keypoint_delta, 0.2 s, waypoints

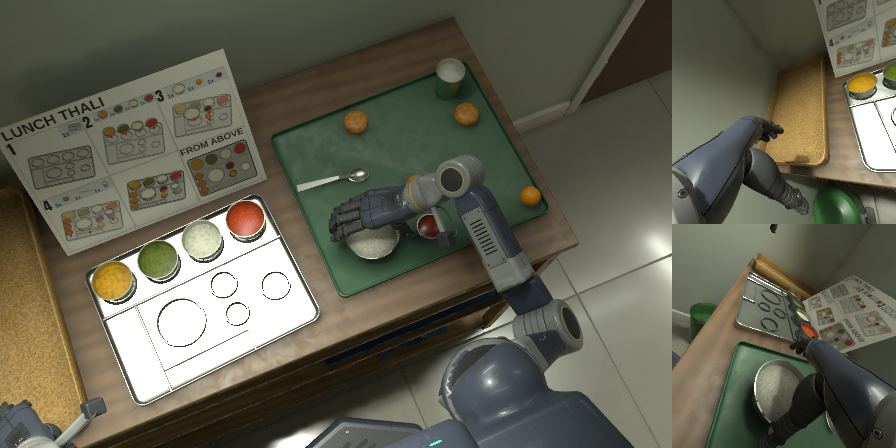R 70 1312 450, -14 98 -11, -99 -15 -6, 96, tips 15 -28 114, 21 122 114, 4 123 115, -13 124 111, -28 116 93. L -446 1169 83, 0 100 0, 80 0 -60, 96, tips 15 12 123, 21 -106 124, 4 -106 125, -13 -107 122, -28 -104 102. Base. Camera 1369, 0 94 34, 100 0 0

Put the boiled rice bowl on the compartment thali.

R500521500t500501500i500496502m500498501r500498502l500501499 L499500500502499500503501500 B501500500
